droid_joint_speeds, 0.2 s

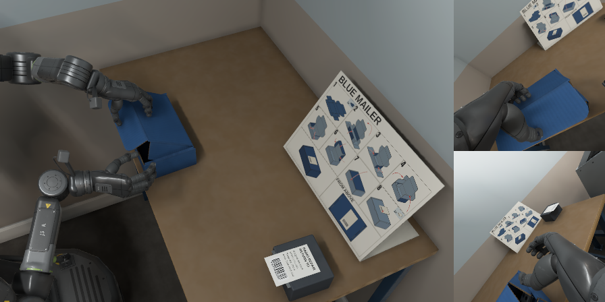R joints 15 23 -54 120 -49 -75 155, 465 -76 1026, 86 48 -16, 48 -88 -4, 45, tips 15 17 124, 21 77 125, 4 77 125, -13 77 122, -28 79 109. L joints 48 27 -50 112 24 -96 56, 488 101 1012, 4 -3 -100, -100 -3 -4, 71, tips 15 -4 124, 21 -90 125, 4 -89 125, -13 -90 122, -28 -92 108. Torso joints 385. Base. Camera 384 -799 1941, 25 57 -78, 92 -40 0

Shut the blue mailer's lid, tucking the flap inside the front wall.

[0.26, 0.43, 0.03, 0.15, 0.82, 0.34, -0.48, 0.50, 0.002, -0.006, 0.000, 0.000, 0.006, 0.001, 0.000, 0.009, 0.000, 0.000, 0.005, 0.000, 0.000, 0.008, 0.000, 0.00, 0.00, 0.00, 0.01, 0.00, -0.01, 0.01, 0.27, 0.000, 0.000, 0.000, 0.000, 0.000, 0.000, 0.000, 0.000, 0.000, 0.000, 0.000, 0.000, 0.000, 0.000, 0.000, -0.002, 0.000, 0.000, 0.00]
